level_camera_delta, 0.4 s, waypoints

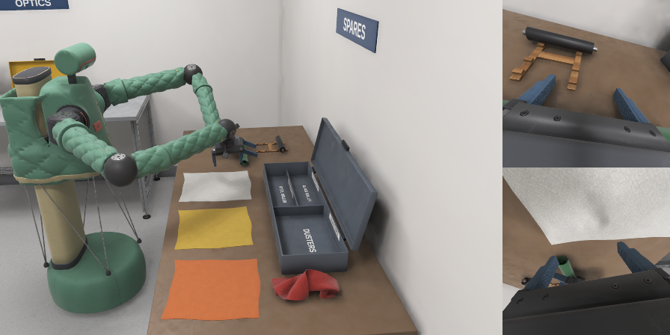R -122 816 1850, -2 91 42, -98 7 -19, 110. L 2 863 2092, 92 40 5, 5 0 -100, 109. Base. Camera 1686, -1 42 91, 100 2 0

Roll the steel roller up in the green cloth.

R499500497500500500500 L502500501500500499500 B500500500
